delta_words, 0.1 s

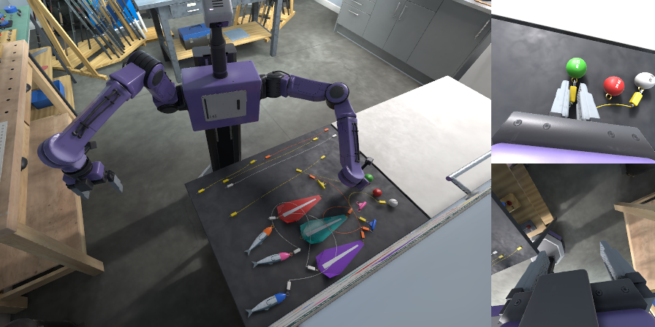R -464 660 369, 0 100 0, -97 0 -23, 94. L 544 904 563, 60 73 33, 48 0 -88, 18. Base. Camera 934, 0 81 59, 100 -1 0

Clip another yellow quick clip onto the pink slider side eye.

R right 1 L left 3 up 19 away 3 tipnear 1 cw 7 tipleft 1 B500500500
